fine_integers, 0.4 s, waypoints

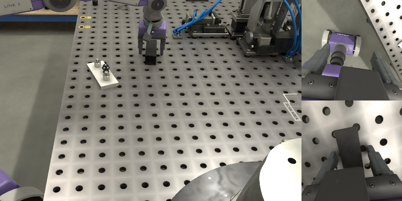R 598 -461 25, 19 15 -97, 61 -79 0, 68. L 422 -81 244, 0 0 -100, 0 -100 0, 94. Camera -263 -1125 616, 63 48 -61, 63 -77 5
59806,-46099,2483,-28795,-9782,-3527,6836,42166,-8142,24395,-31416,-6,2,9400

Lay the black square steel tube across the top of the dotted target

59802,-46087,1997,-28769,-9870,-3565,2836,42152,-8157,24392,-31411,-4,6,9400
